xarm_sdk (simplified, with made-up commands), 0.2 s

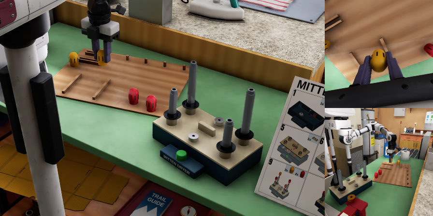R 690 93 102, 0 0 -100, -8 -100 0, 30. Base. Camera -363 -627 768, 75 36 -56, 45 -90 2
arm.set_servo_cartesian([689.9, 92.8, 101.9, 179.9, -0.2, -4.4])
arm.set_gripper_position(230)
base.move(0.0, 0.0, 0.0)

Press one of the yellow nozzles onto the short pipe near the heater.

arm.set_servo_cartesian([667.4, 42.6, 120.9, 179.8, -0.1, -4.4])
arm.set_gripper_position(0)
base.move(-0.1, 0.0, 0.0)
